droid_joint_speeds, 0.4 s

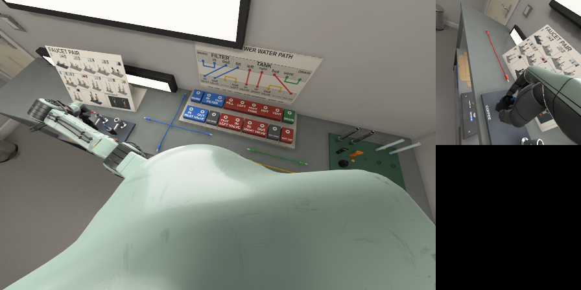R joints -41 50 55 -19 -73 31, 708 486 990, 0 0 -100, 98 18 0, 22, tips 19 28 148, 20 85 150, 8 53 87, -13 49 78. Torso joints 684. Base. Camera 86 -20 1641, 38 -14 -91, -34 -94 0

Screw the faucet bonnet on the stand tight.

[0.00, 0.00, 0.00, 0.00, 0.00, 0.00, 0.92, -0.053, 0.026, 0.000, 0.052, -0.027, 0.001, 0.000, 0.000, 0.000, 0.000, 0.000, 0.000, 0.000, 0.000, 0.000, 0.000]
